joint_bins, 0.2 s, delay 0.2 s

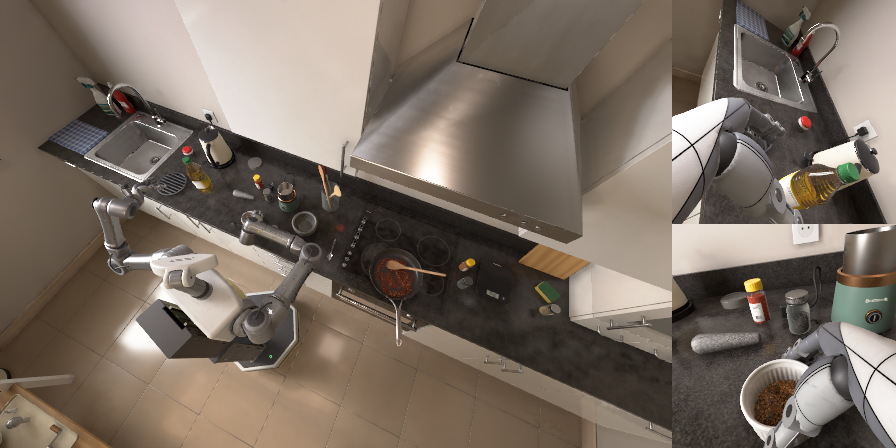R joints 75 7 -70 105 -154 74 -57, 437 305 34, -4 67 -74, 100 6 0, 102, tips 9 -9 133, 25 109 136, 6 110 135, -11 110 131. L joints -38 51 98 129 -110 94 -70, 243 640 299, 93 2 -37, 15 -93 32, 104, tips 9 10 133, 25 -112 135, 6 -113 135, -11 -113 131. Torso joints 696. Base. Camera 185 -504 1338, 37 27 -89, 62 -78 2

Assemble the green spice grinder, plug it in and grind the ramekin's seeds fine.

128 128 128 128 128 128 128 229 128 134 129 128 120 129 129 132 128 128 130 128 128 128 128 128 128 128 128 255 128 128 128 128 128 128 128 128 128 128 128 128 128 128 128 128
